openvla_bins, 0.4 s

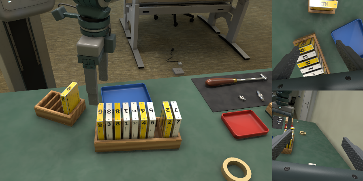R -411 -28 366, 99 16 -1, -10 52 -85, 128. L -102 -7 613, -5 77 64, 13 -63 76, 94. Camera 1327, 5 -77 -63

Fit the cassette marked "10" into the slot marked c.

128 128 128 128 128 128 255 188 151 113 131 102 108 187
